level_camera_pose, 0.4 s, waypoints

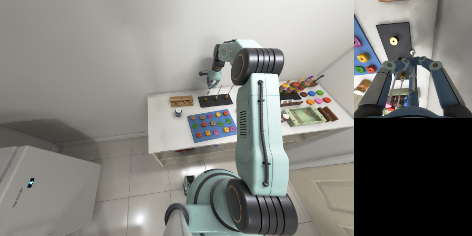R 240 625 611, 1 100 0, 45 0 89, 0, tips 0 -8 146, 7 4 147, -7 4 147. Base. Camera 731, 0 87 49, 100 0 0
R560656403501600500545500589000t500500500i500500500m500500500 B500500500

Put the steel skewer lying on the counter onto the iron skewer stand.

R560652402501600500532500595000t500506497i490495494m509494494
